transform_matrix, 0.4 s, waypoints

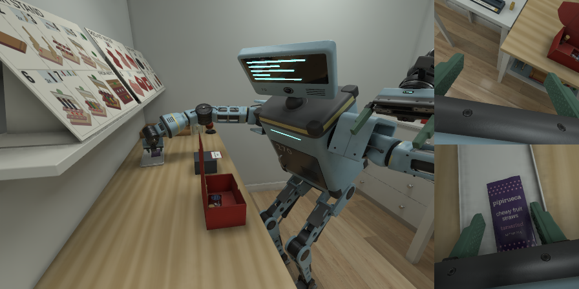R 634 -589 29, -15 -69 -71, -97 22 -1, 62. L 285 375 338, 74 0 -67, -5 -100 -5, 110. Base. Camera 812 566 478, -44 -83 -35, -88 47 -1
right matrix: -0.167 -0.975 -0.149 0.634 -0.690 0.224 -0.689 -0.589 0.705 -0.012 -0.709 0.029; gripper: 0.062
left matrix: 0.669 -0.045 0.741 0.285 -0.064 -0.998 -0.003 0.375 0.740 -0.045 -0.671 0.338; gripper: 0.110
base: 0.000 0.000 0.000

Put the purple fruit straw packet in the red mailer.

right matrix: -0.166 -0.975 -0.149 0.633 -0.690 0.222 -0.689 -0.591 0.705 -0.012 -0.709 0.019
left matrix: 0.670 -0.045 0.741 0.285 -0.064 -0.998 -0.003 0.375 0.740 -0.045 -0.671 0.338
